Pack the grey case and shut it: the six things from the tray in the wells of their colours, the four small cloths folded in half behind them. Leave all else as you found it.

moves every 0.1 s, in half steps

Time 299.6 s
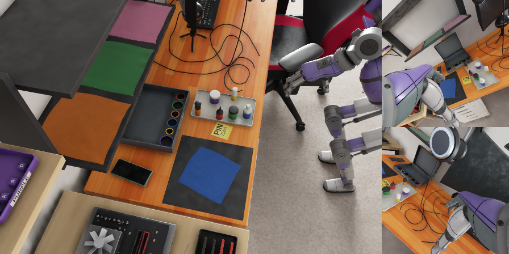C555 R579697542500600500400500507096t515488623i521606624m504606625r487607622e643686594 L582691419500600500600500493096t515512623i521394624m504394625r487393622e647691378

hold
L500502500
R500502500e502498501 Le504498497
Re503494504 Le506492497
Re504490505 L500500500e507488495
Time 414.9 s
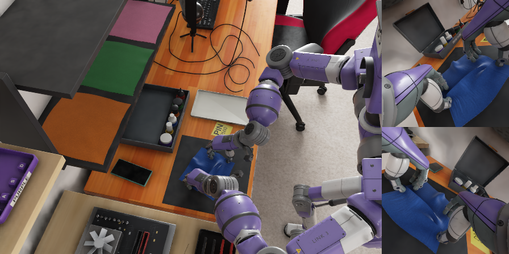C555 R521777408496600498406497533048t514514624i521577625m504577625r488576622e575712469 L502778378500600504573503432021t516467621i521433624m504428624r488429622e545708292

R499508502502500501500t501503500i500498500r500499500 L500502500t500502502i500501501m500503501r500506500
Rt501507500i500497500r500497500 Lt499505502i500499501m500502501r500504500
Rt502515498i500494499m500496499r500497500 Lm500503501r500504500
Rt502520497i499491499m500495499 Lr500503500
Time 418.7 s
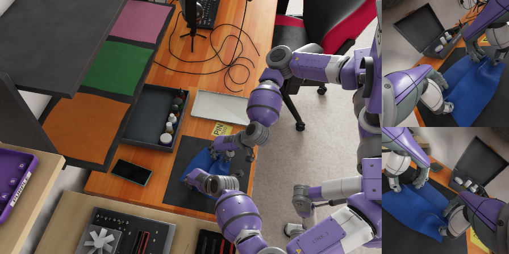C555 R522777407497600498406497533028t515527624i521570626m504570625r488570621e575712469 L503777378500600504573503432037t515480625i521428625m504428625r487428622e545708291

R508504498t500485501i500506500m500507500r500506500 L505504496r500498500
R508504498t500488501i500502500m500503500r500502500e497496501 L505504496t500510500i500497500m500498500r500497500
R508504498t500482500i500507500m500509500r500507500 L506506494i500498500
R509504496t500485500i500502500m500502500r500502500 Lt500509499i500498500m500497500r500497500
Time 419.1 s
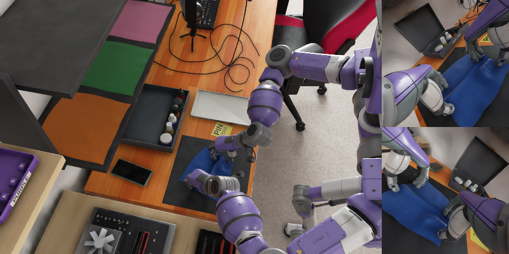C555 R523777407497600498406497533042t515519624i521575625m504577625r488575621e575712469 L503777377500600504573503432043t515483625i521425625m504426625r487425622e545708291

R511504497t500481500i500507500m500505500r500507500 L505504496m500498500
R509504496t500486500i500503500m500501500r500503500 L505504496t500509500i500498500m500497500r500497500
R508504498t500483499i500508500m500507500r500508500 L505504496i500498500
R508504498t500488499i500504500m500504500r500504500 Lt501507500i500497500m500497500r500497500
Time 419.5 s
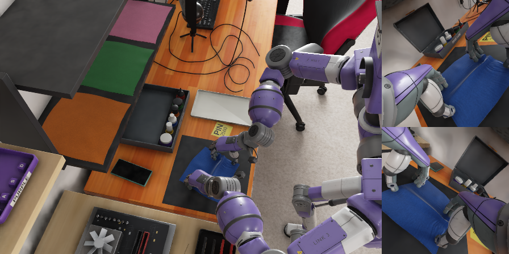C555 R525777406497600498406498533061t516505624i521581626m504581625r488581622e575712469 L504777377500600504573503432050t515488624i521423625m504423625r487422622e546708290

R510504499t500485499i500508500m500508500r500508500 L505504496t501506500m500498500
R508502498i500506500m500507500r500506500 L505504496t501507500i500497500m500497500r500498500
R508502498t499490499i500507500m500509500r500507500 L505504496t500506500
R508502498t499493499i500506500m500510500r500506500 Lt500507500i500497500m500498500r500498500
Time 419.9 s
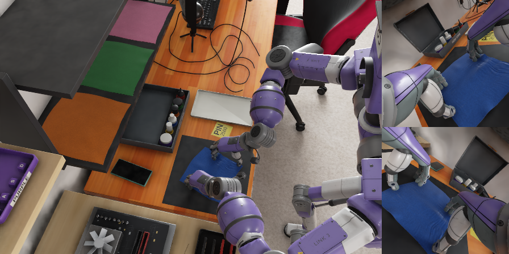C555 R526777406497600498406498533081t515493623i521589626m504589625r488589622e575712469 L504777376500600503573503432054t515489624i521420625m504420625r487420622e546708289

R505502498i500505500m500511500r500505500 L505504496m500498500r500498500
R504502497t500501501i500505500m500511500r500505500 Lt500508500i500497500m500497500r500497500
R505502498t500505502i500504500m500510500r500504500 L505504496
R505502498t501504502i500505500m500510500r500505500 Lt500508500i500497500m500497500r500497500
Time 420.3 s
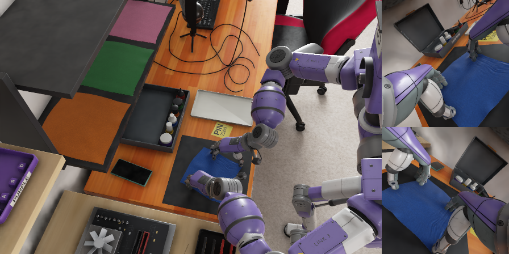C555 R528777405497600498406498533090t515493624i521595626m504600625r488595622e575713469 L505777376500600503573503432059t515491624i521417625m504417625r487417622e546708289

R505502498i500504500m500508499r500504500 L505504496
R505502498t500499501i500505500m500507499r500506500 Lt500508500i500497500m500497500r500497500
R506502497t500498500m500499500 L503504495t500508500m500498500
R506502497t500496499i500502500m500496501 L505504496
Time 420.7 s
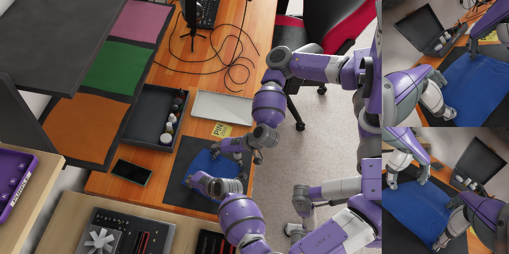C555 R529777405497600498406498533093t515496625i521601626m504606625r487601622e575713469 L505777375500600503573503432065t516494625i521414625m504414625r487414622e547708288

R506504497m500495501
Rt501494499 Lt499504499
hold
Rt501494499m500499500 Lt499503499
Lt500497500i500504500m500502500r500504500
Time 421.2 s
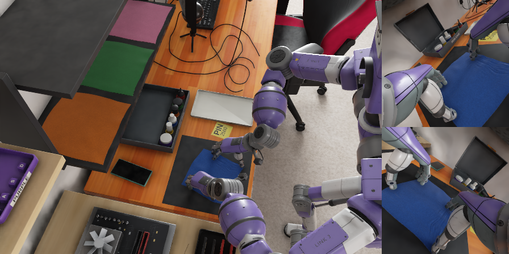C555 R529777405497600498406498533094t515493625i521601626m504602625r487602622e575713469 L506777375500600503573502432067t515495624i521414625m504414625r487414622e547708288

Lt500490501i499507500m500504500r500507500
Rt500496499 Lt500485500i499509500m500505499
Lt500488500i500506500r500505500
R500500500t500499500 L497502501500500500500t500492500i500502500m500503500r500504500
